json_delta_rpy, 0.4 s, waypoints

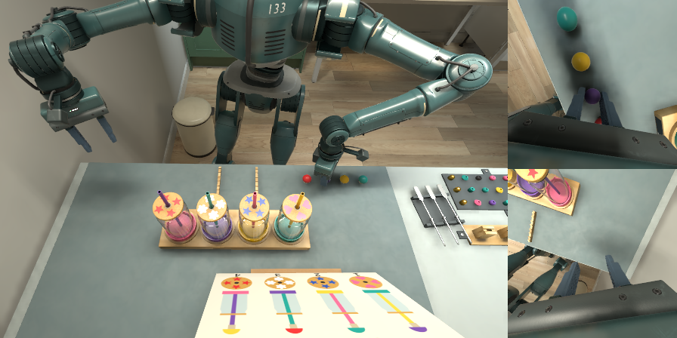R 482 -288 234, 12 13 -98, 71 -70 0, 48. L 317 296 34, 5 17 -99, 96 -28 0, 28. Base. Camera 770 156 726, -52 -11 -84, -24 97 2

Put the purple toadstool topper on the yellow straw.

{"right": {"position": {"x": 0.0, "y": 0.0, "z": -0.1}}, "left": {"position": {"x": 0.6, "y": -0.4, "z": 17.8}, "rotation": {"roll": -0.1, "pitch": 0.0, "yaw": 0.0}, "grip": 0.15}}
